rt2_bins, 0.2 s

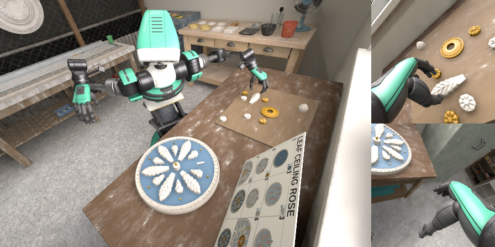R 284 -414 1021, -2 2 -100, 93 -36 -2, 96, tips 15 -12 123, 21 106 124, 4 107 126, -12 107 121, -28 104 102. L 425 495 879, 0 0 -100, -92 -40 0, 52, tips 15 -13 125, 24 -80 125, 6 -80 125, -10 -40 66, -22 -39 59. Base. Camera 1060 -273 1486, -68 27 -68, 46 88 -10

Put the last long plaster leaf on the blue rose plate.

0 128 128 128 128 128 128 0 128 128 128 128 128 128 128 128 128 128 128 128 128 128 128 125 135 118 128 128 127 117 128 128 128 128 128 128 128 128 128 128 128 128 128 128 128 128 128 128
